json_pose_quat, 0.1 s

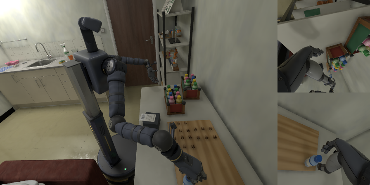R -25 -791 968, 0 1 -100, 42 -91 0, 40, tips 15 19 124, 24 74 126, 6 75 125, -10 40 66, -21 39 60. L 574 -93 972, -28 -96 7, 9 5 99, 96, tips 15 12 123, 21 -106 124, 4 -106 125, -13 -107 122, -28 -104 102. Base. Camera -310 -907 1572, 51 67 -54, 73 -67 -13
{"right": {"position": [-0.025, -0.791, 0.968], "rotation": [0.003, -0.977, -0.213, -0.003], "gripper": 0.040, "thumb": [0.015, 0.019, 0.124], "index": [0.024, 0.074, 0.126], "middle": [0.006, 0.075, 0.125], "ring": [-0.010, 0.040, 0.066], "little": [-0.021, 0.039, 0.060]}, "left": {"position": [0.574, -0.093, 0.972], "rotation": [0.720, 0.678, -0.072, -0.130], "gripper": 0.096, "thumb": [0.015, 0.012, 0.123], "index": [0.021, -0.106, 0.124], "middle": [0.004, -0.106, 0.125], "ring": [-0.013, -0.107, 0.122], "little": [-0.028, -0.104, 0.102]}, "base": [0.000, 0.000, 0.000]}

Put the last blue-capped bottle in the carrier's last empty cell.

{"right": {"position": [-0.029, -0.791, 0.965], "rotation": [0.001, -0.978, -0.210, 0.001], "middle": [0.006, 0.074, 0.125]}, "left": {"position": [0.575, -0.094, 0.972]}}
